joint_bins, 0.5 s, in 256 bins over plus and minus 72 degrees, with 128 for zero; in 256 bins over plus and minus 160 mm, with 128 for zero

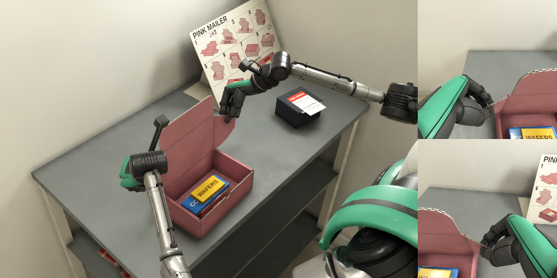R joints 41 38 -38 92 47 -66 60, 582 -151 192, 1 53 -85, 95 -27 -16, 0, tips 15 39 124, 21 52 125, 4 53 125, -13 53 122, -28 51 109. L joints 43 39 -41 92 50 -65 62, 579 143 192, -1 -54 -84, -95 -26 18, 0, tips 14 -42 124, 21 -55 125, 4 -57 125, -13 -56 122, -27 -53 109. Torso joints 405. Base. Camera -7 618 983, 48 -57 -67, -76 -65 0

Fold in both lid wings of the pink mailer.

122 121 125 145 91 105 182 0 128 129 128 128 127 128 128 127 128 128 127 128 128 128 128 124 122 124 144 92 104 184 0 128 127 128 128 129 127 128 129 128 128 128 128 128 128 128 128 128 128 128
